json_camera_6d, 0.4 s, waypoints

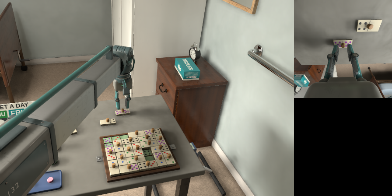R -104 28 1125, -4 84 54, -96 11 -25, 26. Base. Camera 1485, 4 -84 -54
{"arm": {"position": [-0.104, 0.028, 1.125], "rotation": [0.270, 0.531, -0.804, -0.962, 0.111, -0.250], "gripper": 0.026}, "base": [0.000, 0.000, 0.000]}

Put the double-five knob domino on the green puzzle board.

{"arm": {"position": [-0.104, 0.044, 1.135], "rotation": [0.270, 0.531, -0.803, -0.962, 0.111, -0.250], "gripper": 0.007}, "base": [0.000, 0.000, 0.000]}
